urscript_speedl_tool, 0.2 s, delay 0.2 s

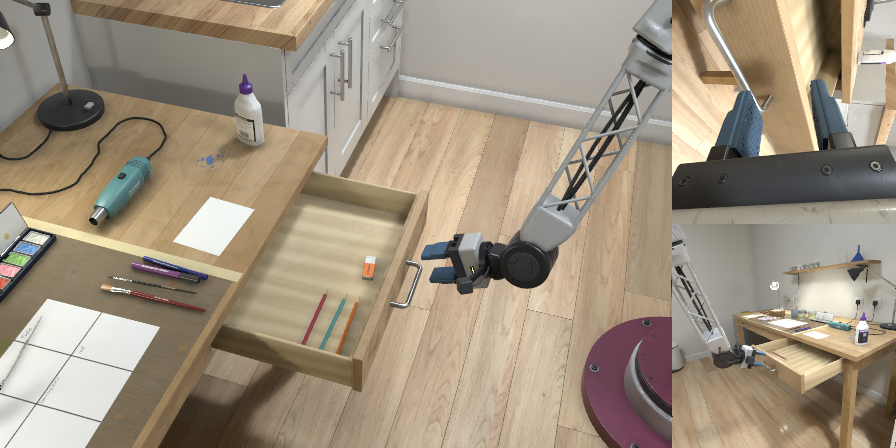R 183 1052 1032, -87 40 31, -35 -92 20, 45. Camera 1148, 0 68 74, 100 1 0

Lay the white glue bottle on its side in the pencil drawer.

speedl(in_tool([-0.081, 0.181, 0.060, 0.54, -0.03, 0.48]), a=5)
rq_move(58)
